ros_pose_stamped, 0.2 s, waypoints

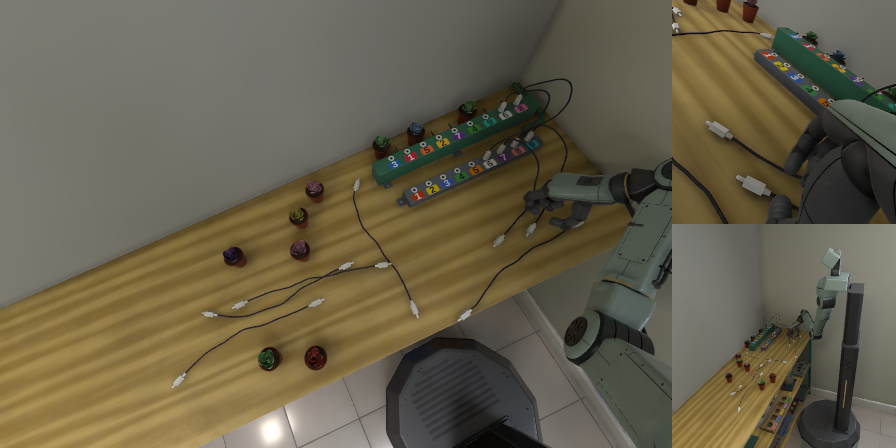R 433 -341 31, -10 22 -97, 92 40 0, 13, tips 22 34 129, 23 80 131, 8 52 89, -14 49 80. Base. Camera 347 191 840, 38 -8 -92, -45 -88 -11
pose: {position: {x: 0.4328, y: -0.3412, z: 0.0315}, orientation: {x: -0.546, y: -0.829, z: -0.065, w: 0.100}}
gripper: {position: 0.0133}
thumb: {thumb_x: 0.0222, thumb_y: 0.0336, thumb_z: 0.1288}
index: {index_x: 0.0231, index_y: 0.0795, index_z: 0.1307}
middle: {middle_x: 0.0077, middle_y: 0.0524, middle_z: 0.0890}
ring: {ring_x: -0.0137, ring_y: 0.0488, ring_z: 0.0798}
base: {forward: 0.0000, left: 0.0000, turn_left: 0.000}

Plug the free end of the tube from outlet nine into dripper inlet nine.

pose: {position: {x: 0.4307, y: -0.3232, z: 0.0165}, orientation: {x: -0.546, y: -0.829, z: -0.065, w: 0.100}}
gripper: {position: 0.0137}
thumb: {thumb_x: 0.0218, thumb_y: 0.0335, thumb_z: 0.1291}
index: {index_x: 0.0234, index_y: 0.0795, index_z: 0.1301}
middle: {middle_x: 0.0075, middle_y: 0.0527, middle_z: 0.0888}
ring: {ring_x: -0.0137, ring_y: 0.0487, ring_z: 0.0799}
base: {forward: 0.0004, left: 0.0000, turn_left: 0.000}
